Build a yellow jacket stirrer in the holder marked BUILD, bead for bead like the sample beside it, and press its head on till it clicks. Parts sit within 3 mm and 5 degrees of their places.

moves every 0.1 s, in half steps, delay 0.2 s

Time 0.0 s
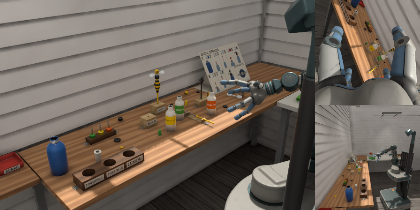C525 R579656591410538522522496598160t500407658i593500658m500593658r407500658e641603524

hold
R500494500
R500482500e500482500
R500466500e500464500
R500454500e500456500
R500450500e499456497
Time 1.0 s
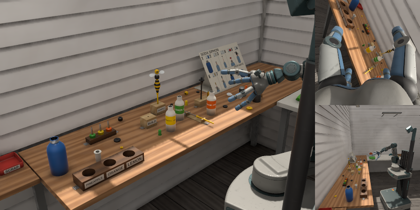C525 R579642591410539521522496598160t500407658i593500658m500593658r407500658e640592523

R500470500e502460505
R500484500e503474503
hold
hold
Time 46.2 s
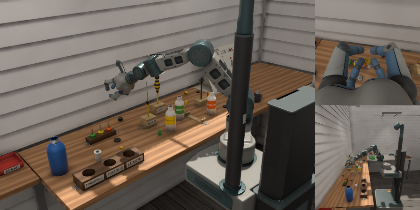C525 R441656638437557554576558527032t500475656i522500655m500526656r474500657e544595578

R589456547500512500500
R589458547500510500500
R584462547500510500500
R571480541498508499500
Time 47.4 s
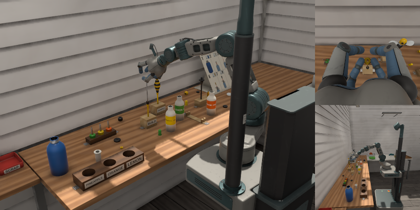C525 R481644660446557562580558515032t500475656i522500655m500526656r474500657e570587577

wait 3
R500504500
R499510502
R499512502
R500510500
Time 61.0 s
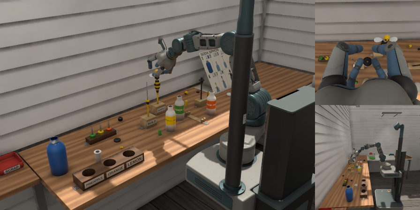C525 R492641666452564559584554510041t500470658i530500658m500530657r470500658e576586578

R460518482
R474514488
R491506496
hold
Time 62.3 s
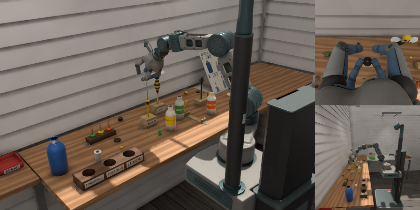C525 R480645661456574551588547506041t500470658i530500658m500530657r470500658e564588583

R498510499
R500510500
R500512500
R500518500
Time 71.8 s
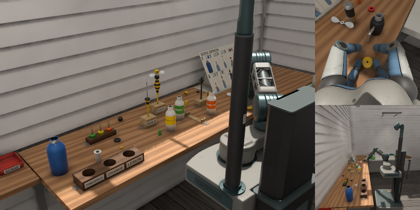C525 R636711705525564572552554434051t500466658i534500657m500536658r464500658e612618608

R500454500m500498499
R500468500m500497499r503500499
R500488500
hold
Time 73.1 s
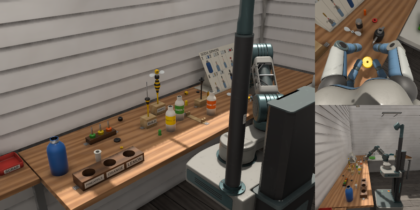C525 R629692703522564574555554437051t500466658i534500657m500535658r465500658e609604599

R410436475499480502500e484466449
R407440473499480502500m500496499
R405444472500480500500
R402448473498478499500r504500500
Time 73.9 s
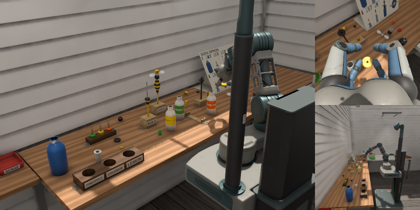C525 R589666691500564577571554455050t500466658i534500657m500535658r465500657e600589580

R399466472499476502500
R397468471500476500500m500496498
R397470471500476500500
R395470470500476500500
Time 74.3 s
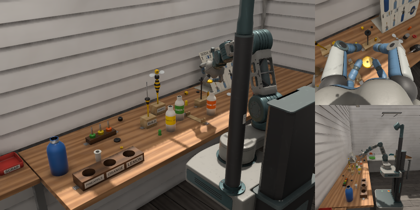C525 R566658685486564576578554468050t500466658i534500657m500535658r465500658e596585574

R397472471500478500500m500496499
R395472470500478500500
R394474472500478500500
R394474472499478502500e478506505
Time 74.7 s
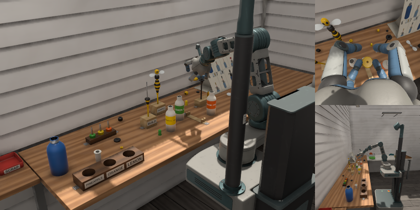C525 R544652679474564572582554482050t500466658i534500657m500535657r465500658e592584572

R395476470499478502500
R397474471500480500500r504500498
R392474471500480500500
R392478471500482500500
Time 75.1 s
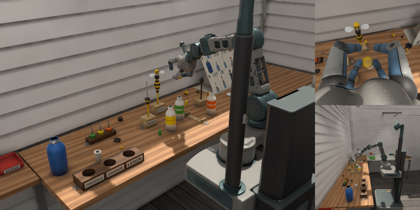C525 R521646672462564567584554495050t500466658i534500657m500535657r465500658e587584573

R397478471500484500500r504500499
R400482473500484500500
R416496477500488500500m500496500
R434508481500492500500r505500499
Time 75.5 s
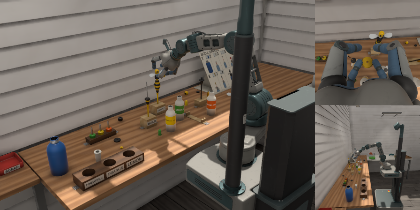C525 R498641666454564561584554506050t500466658i534500657m500535657r465500657e578585576

R454516486
R467516491
R483510494
hold
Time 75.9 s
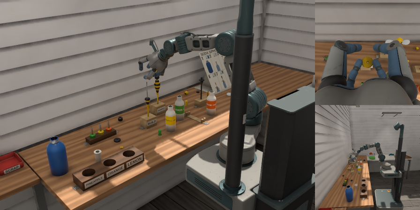C525 R483642661450565558584554511051t500466658i534500657m500535658r465500657e570586579

R500500500m500495498
hold
Rr504500499
hold
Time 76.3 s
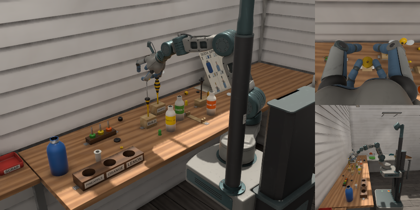C525 R480643661450565558583554512051t500466658i534500657m500535658r466500657e568587579

R501500498
R500506500
R500510500m500495498
R500512500
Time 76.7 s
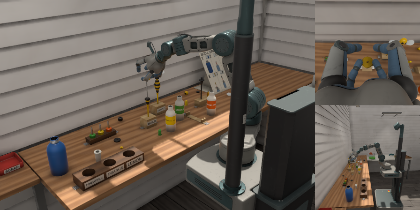C525 R480643661450565558583554512050t500466658i534500657m500535658r465500657e568587579

R501510498
R500508500r504500499
R500510500
R500512500
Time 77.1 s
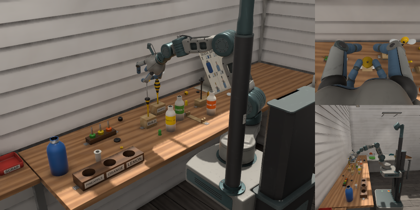C525 R480646661450565558583554512050t500466658i534500657m500535657r465500657e568587580

R500516500
R500522500
R500532500
R501548498e496514505
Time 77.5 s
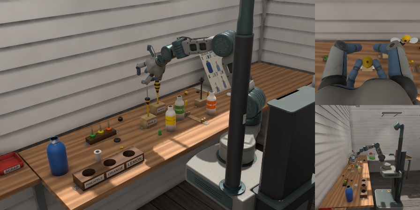C525 R480648661450565558583554511050t500466658i534500657m500534657r465500658e567587580

R500560500m500496499e492518507
R500562500e490518508
R500556500
R498542499
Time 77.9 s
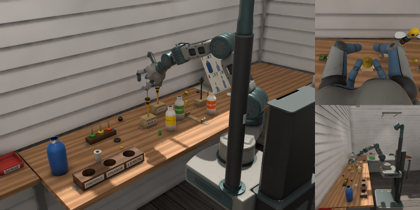C525 R480658661450565558583554512050t500466658i534500657m500534657r465500658e565590582

R500528500
R500520500
R501514498
R500506500
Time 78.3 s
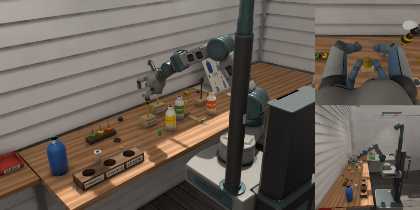C525 R480667661450564558583554512050t500466658i534500657m500535657r465500658e563593583

hold
hold
hold
R499496502t500492500i509500500m500504500r496500499
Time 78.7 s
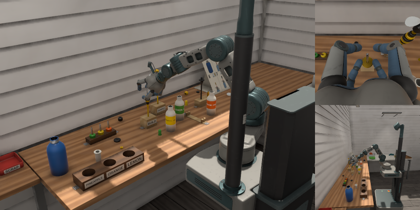C525 R480669661450565558583554512050t500466658i534500657m500535657r465500658e562593584

R498494504t500490500i510500500m500508500r492500499
R497494503m500509500r491500499
Rm500507500r493500500
hold
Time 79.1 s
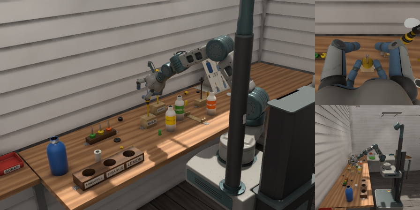C525 R480669661450565558583554511062t500458658i542500657m500539657r461500657e562593584

hold
R514482484
R528462467
R537442457500502500500
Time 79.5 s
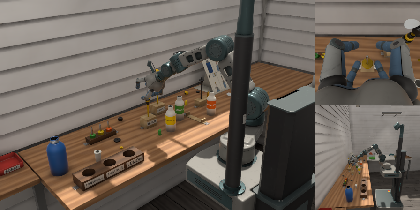C525 R480668661450565558583554511070t500456658i544500657m500544657r456500657e562593584

R535432457500504500500
R527424460500508500500
R523418460500510500500
R520416461498510499500
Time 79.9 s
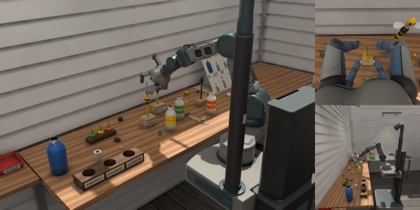C525 R487655652451564559583554510070t500456658i544500657m500545657r456500657e571587576

R518418464498510499500
R517426468500508500500
R514440473500506500500
R507464485
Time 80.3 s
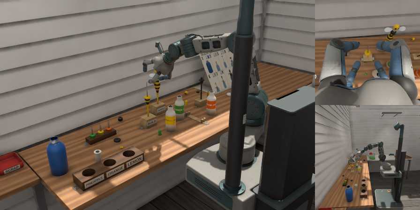C525 R492638644455564562584555504070t500456658i544500657m500545657r456500657e580582568

R502488496
hold
hold
hold
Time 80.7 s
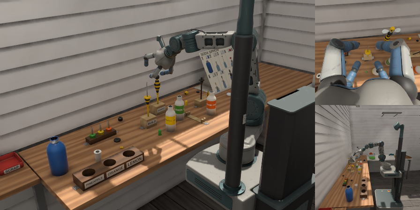C525 R493631642456564563584555503070t500456658i544500657m500545657r456500657e583581566

B500500498
B500500492
B500500486
B500500479
B500500474
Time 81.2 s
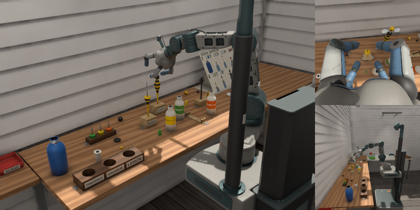C525 R494632642457564564584555502070t500456658i544500657m500545657r456500657e583581566

B500500469
R502500501 B500500465
B500500460
B500500455
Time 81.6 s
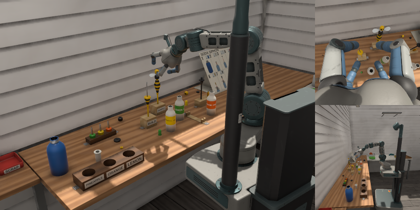C525 R504632649462564567584555495070t500456658i544500657m500545657r456500657e587581566

B499500450
B499500446
B500500441
R502500501 B500500437
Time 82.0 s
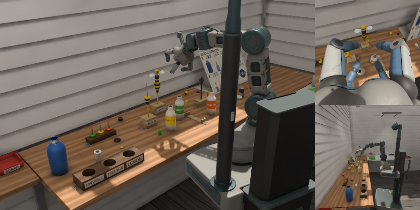C525 R523632658471564571582555484070t500456658i544500657m500545657r456500657e594581565

B499500434
B499500431
B499500427
B499500425
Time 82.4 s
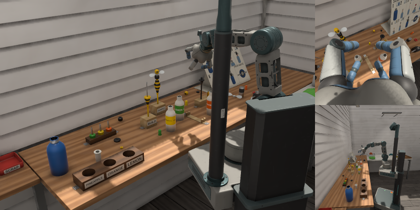C525 R552632667485564575578555469070t500456658i544500657m500545657r456500657e603581561

B500500422
B500500420
R502500501 B499500418
R500498500500502500500 B499500417
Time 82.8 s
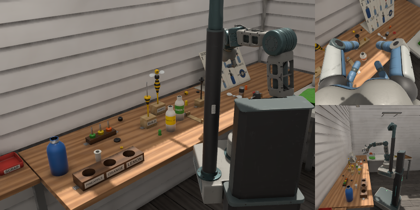C525 R588631669503564577569555452070t500456658i544500657m500545657r456500657e614581555

R501498498 B499500415
B499499415
B499499415
B499499415
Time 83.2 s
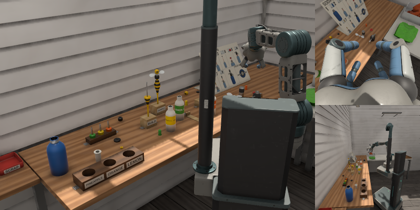C525 R627631662523564573554555436070t500456658i544500657m500545657r456500657e623581546

B500499416
B500499417
B499499418
B499499420
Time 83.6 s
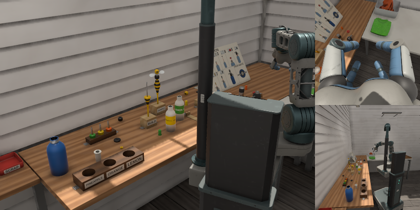C525 R663631646541564565535555424070t500456658i544500657m500545657r456500657e629581534

B499499421
B499499424
B499499427
B499499430
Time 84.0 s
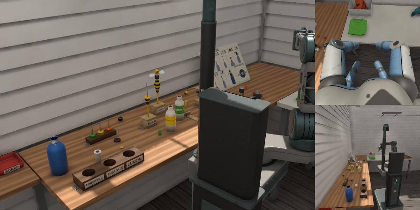C525 R693631621556564553515555418070t500456658i544500657m500545657r456500657e633581521

R499500502 B499499434
B499499438
B499499442
B499499445
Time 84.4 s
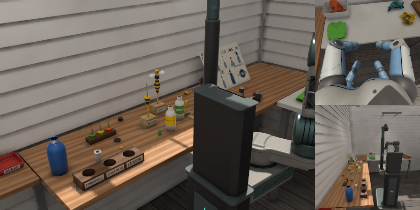C525 R714631595566564539497555416070t500456658i544500657m500545657r456500657e633581510

B499499450
B499499455
B499499460
R499500502 B500499464
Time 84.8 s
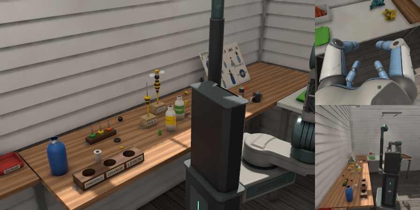C525 R725631571572564528483555418070t500456658i544500657m500545657r456500657e632581501

B500499469
B499499476
B499499482
R499500502500498500500 B500499486
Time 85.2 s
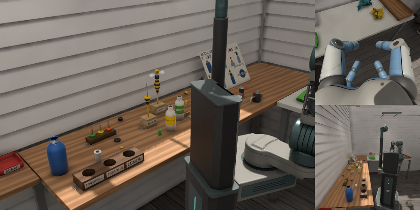C525 R731631554574564519474555420070t500456658i544500657m500545657r456500657e630581496

R501500503 B500499491
hold
B501499503
B504499510
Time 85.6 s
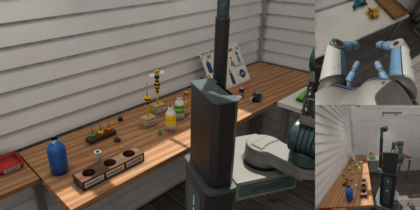C525 R733632548575564517471555421070t500456658i544500657m500545657r456500657e629581494

B507499518
B509499527
R499500502 B512499534
R499500502 B515499540
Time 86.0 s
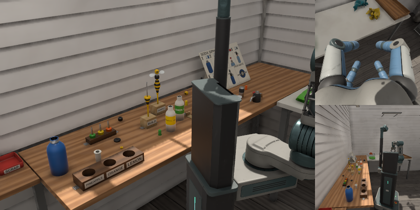C525 R733631551575564518472555421070t500456658i544500657m500545657r456500657e631581495

B517500547
B519500555
R499500502 B522500560
B524501566
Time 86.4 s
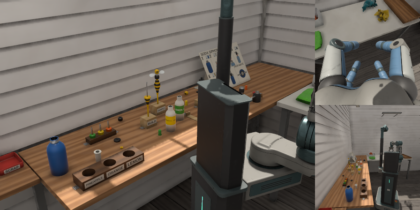C525 R735631567572564525480555419070t500456658i544500657m500545657r456500657e638581501

R501500503 B526501573
B528502578
R499500502 B530502581
B531503585
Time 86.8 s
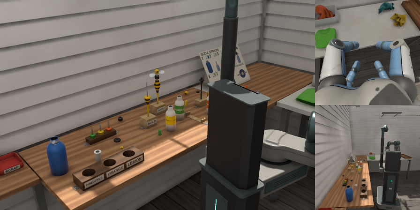C525 R734631595567564537493555417070t500456658i544500657m500545657r456500657e649581514

B532503587
B533504589
B534504589
B535504589
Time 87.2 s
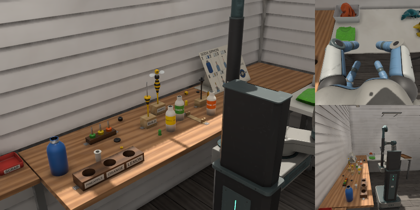C525 R724631632557564551512555417070t500456658i544500657m500545657r456500657e660581534

B535504588
B536504589
B536505588
B535505587
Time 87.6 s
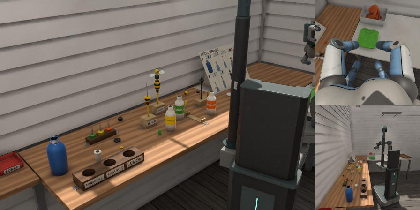C525 R703631670542564564533555423070t500456658i544500657m500545657r456500657e666581559

B535505583
B535504579
B534504577
B532504576
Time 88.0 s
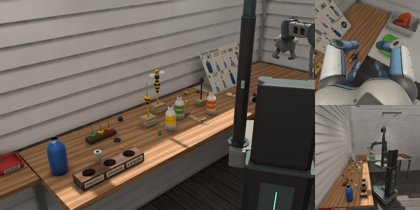C525 R672631702524564573553555435070t500456658i544500657m500545657r456500657e666581586

B531504573
B530504568
B529503564
B527503560
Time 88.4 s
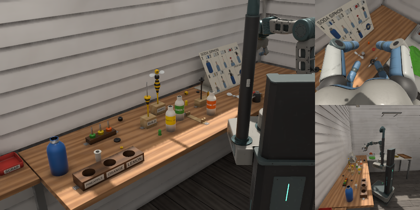C525 R637631724505564576567555449070t500456658i544500657m500545657r456500657e660581610

R501500498 B525503557
B523503553
B521503546
B519502541
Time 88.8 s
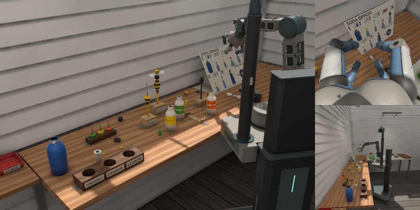C525 R605632735490564576576555464070t500456658i544500657m500545657r456500657e650581628

B516502535
R502498501 B514502530
B511502526
B509502520
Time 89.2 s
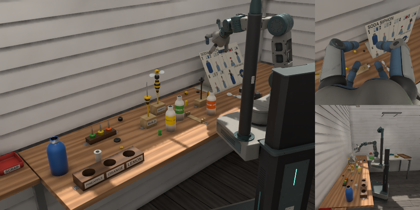C525 R581632740479564574580554475070t500456658i544500657m500545657r456500657e642581639

R503500499 B506502515
R503500499 B504502509
hold
hold
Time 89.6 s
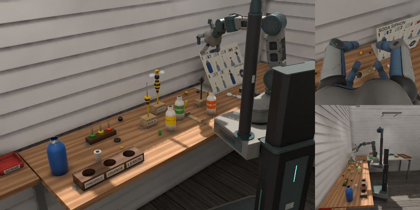C525 R570631741474564572582554480070t500456658i544500657m500545657r456500657e637581644

hold
hold
hold
R481510474500496500500 B500500500
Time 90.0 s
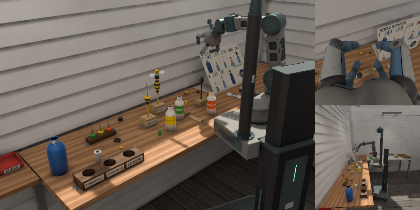C525 R570631741474564572582555481070t500456658i544500657m500545657r456500657e637581645

R461520445500492500500
R447526428500488500500
R441530421500486500500
R440532418500486500500
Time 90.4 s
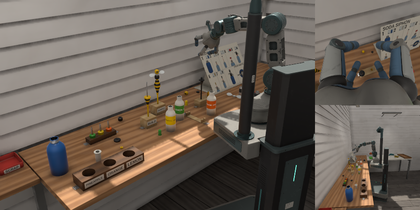C525 R566634735472564571582555483070t500456658i544500657m500545657r456500657e637581644

R439532416500486500500
R439532416498484499500
R439532417498482499500
R439532417500482500500
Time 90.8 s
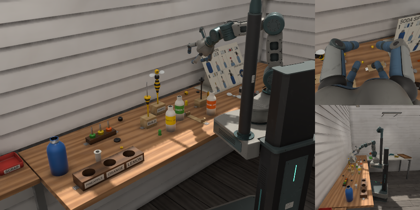C525 R553640718465564568583555492070t500456658i544500657m500545657r456500657e636581643

R439532417500482500500
R439532417500480500500
R440532418498480499500
R439532417498480499500
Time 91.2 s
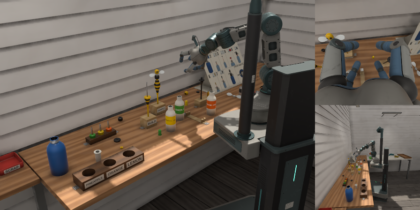C525 R539647700456564563584555503070t500456658i544500657m500545657r456500657e631581643

R439530417500480500500
R439530417500480500500
R438528419500478500500
R438528419500478500500
